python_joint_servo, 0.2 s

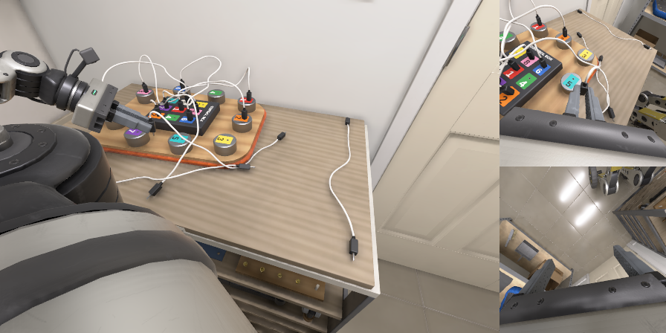R joints -6 115 28 105 -60 101 -154, 343 -381 293, 0 0 -100, 0 100 0, 110. L joints 83 137 -96 101 147 -63 93, 208 546 140, 70 -38 -61, -50 -87 -4, 12. Torso joints 349. Base. Head 49 44. Camera 94 62 426, 48 55 -69, 75 -66 0
right.servo_j([-0.113, 2.013, 0.482, 1.834, -1.044, 1.767, -2.691])
right.gripper.move(0.110)
left.servo_j([1.453, 2.389, -1.679, 1.760, 2.557, -1.102, 1.629])
left.gripper.move(0.012)
torso.move(0.349)
base.move(0.000, 0.000, 0.000)
head.move(0.850, 0.759)

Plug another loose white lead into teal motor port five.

right.servo_j([-0.112, 2.018, 0.485, 1.826, -1.039, 1.772, -2.694])
left.servo_j([1.537, 2.390, -1.734, 1.734, 2.612, -1.134, 1.611])
left.gripper.move(0.000)
torso.move(0.345)
head.move(0.849, 0.759)
